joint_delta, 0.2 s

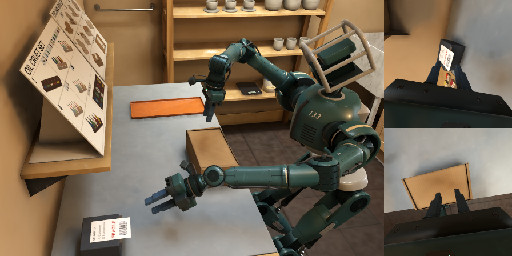R joints 127 13 -105 72 -62 92 55, 508 -48 1059, 15 0 -99, 0 -100 0, 32. L joints 110 36 -121 65 -111 24 -40, 765 295 979, 89 -5 -45, -45 2 -89, 34. Torso joints 263. Base. Camera 823 1002 1728, -20 -81 -55, -98 22 3

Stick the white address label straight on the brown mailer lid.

R501503500504500499501500 L502501500504496502504500 B516516500
